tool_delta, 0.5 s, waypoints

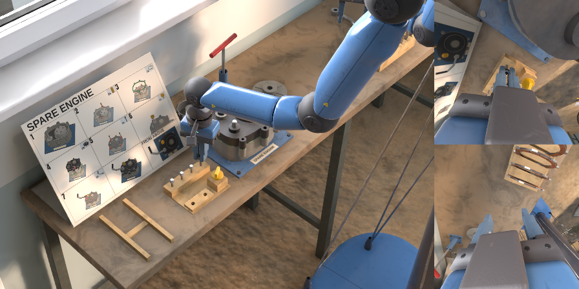R 416 1215 1813, 0 100 0, 97 0 -25, 64. L -49 1334 1339, 0 100 0, 92 0 -39, 9. Base. Camera 1402, 0 70 72, 100 0 0

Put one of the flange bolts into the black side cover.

R500500500 L531503400500500498491 B500500500
